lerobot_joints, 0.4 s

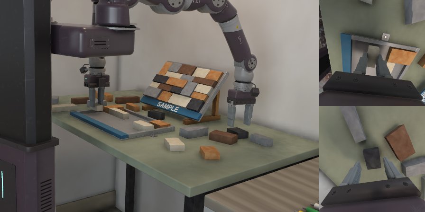R joints 25 94 -20 72 0 34 -88, 513 -399 54, 0 1 -100, -89 46 1, 65. L joints -3 52 38 95 0 -5 -103, 354 172 53, -1 0 -100, 96 -28 -1, 28. Torso joints 905. Base. Camera -817 -956 413, 80 55 -22, 58 -82 5
{"right_j1.pos": 25.0, "right_j2.pos": 94.4, "right_j3.pos": -20.2, "right_j4.pos": 72.5, "right_j5.pos": 0.5, "right_j6.pos": 33.5, "right_j7.pos": -88.0, "right_grip.pos": 69, "left_j1.pos": -3.0, "left_j2.pos": 52.3, "left_j3.pos": 37.9, "left_j4.pos": 95.4, "left_j5.pos": -0.4, "left_j6.pos": -5.4, "left_j7.pos": -102.6, "left_grip.pos": 30, "t1.pos": 905.2, "forward.pos": 0.0, "left.pos": 0.0, "turn_left.pos": 0.0}

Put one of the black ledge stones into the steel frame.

{"right_j1.pos": 24.9, "right_j2.pos": 94.5, "right_j3.pos": -20.1, "right_j4.pos": 72.6, "right_j5.pos": 0.5, "right_j6.pos": 33.2, "right_j7.pos": -87.9, "right_grip.pos": 69, "left_j1.pos": -2.8, "left_j2.pos": 52.6, "left_j3.pos": 37.9, "left_j4.pos": 95.2, "left_j5.pos": -0.3, "left_j6.pos": -5.5, "left_j7.pos": -102.9, "left_grip.pos": 18, "t1.pos": 905.1, "forward.pos": 0.0, "left.pos": 0.0, "turn_left.pos": 0.0}
